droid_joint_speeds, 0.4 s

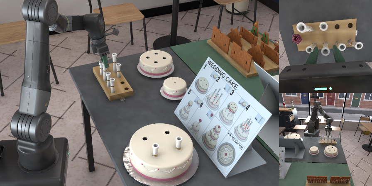R joints -68 32 82 -9 60 54, 341 452 911, 17 5 -98, 31 -95 0, 42. Torso joints 343. Base. Camera 387 -1152 1913, 6 80 -60, 100 -7 0

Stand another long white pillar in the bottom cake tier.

[0.00, 0.02, 0.02, 0.00, -0.04, 0.01, 0.81, 0.000, 0.000, 0.000, 0.000]
